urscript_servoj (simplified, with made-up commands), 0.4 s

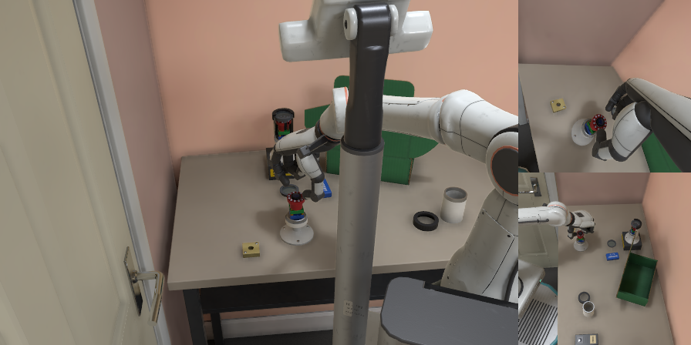R joints -48 -18 128 4 40 -33, 329 372 129, 1 0 -100, 48 88 0, 30, tips 23 31 156, 23 102 158, 9 61 105, -14 58 92, -31 56 82. Torso joints 435. Base. Camera -612 58 854, 76 33 -56, 36 -93 -5
servoj([-0.8315, -0.3056, 2.2276, 0.0715, 0.6946, -0.5819])
rq_move(199)
set_thumb([0.023, 0.031, 0.156])
set_index([0.023, 0.102, 0.158])
set_middle([0.009, 0.061, 0.105])
set_ring([-0.014, 0.058, 0.092])
set_little([-0.031, 0.056, 0.082])
set_torso([0.435])
set_base([0.000, 0.000, 0.0000])

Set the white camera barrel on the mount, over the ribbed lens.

servoj([-0.8306, -0.3083, 2.2074, 0.0548, 0.7256, -0.5809])
set_ring([-0.014, 0.057, 0.094])
set_little([-0.030, 0.055, 0.084])
